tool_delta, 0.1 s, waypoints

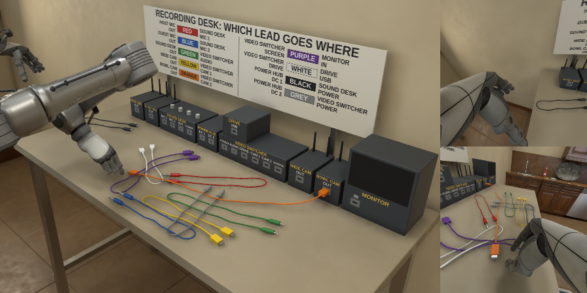R -327 712 1237, 32 91 28, 64 1 -77, 10, tips 15 31 134, 16 69 136, 7 47 80, -11 44 71. L -708 516 1625, 42 91 -2, -6 0 -100, 104, tips 9 10 133, 25 -112 135, 6 -113 135, -11 -113 131. Base. Camera 1609, 0 45 89, 100 0 0

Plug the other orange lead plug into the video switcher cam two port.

R495533495498499501497t500502500i500499500m500500500r500500500 L500500500500499501500 B500500500
